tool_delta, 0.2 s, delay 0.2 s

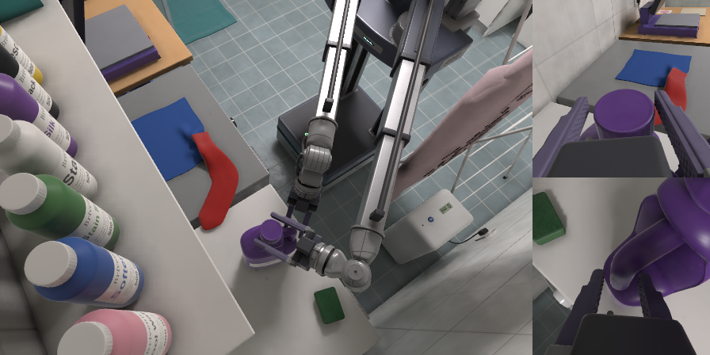R 93 953 241, -19 79 -58, -95 0 31, 36. L 16 834 215, -81 29 50, 53 0 85, 69. Camera 1963, 1 92 39, 100 -2 0

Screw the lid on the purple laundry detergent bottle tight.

R459538461498505502525 L538508497517518497511
